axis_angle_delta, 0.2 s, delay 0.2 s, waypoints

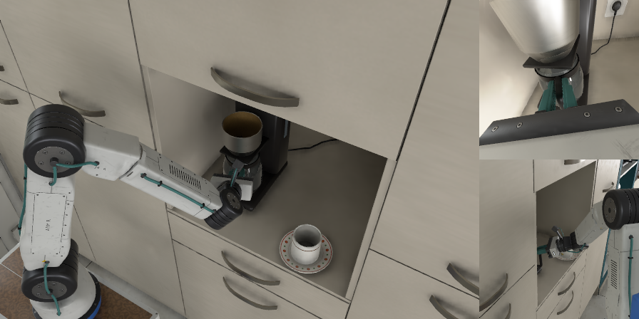R 730 -278 156, 87 32 -38, 35 -94 1, 14. Camera -72 -778 1172, 60 37 -71, 52 -85 -1

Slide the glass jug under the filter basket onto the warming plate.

position: 0.0 0.3 -0.8; rotation: 0.89 0.34 -0.31 0.4; gripper: 3.2
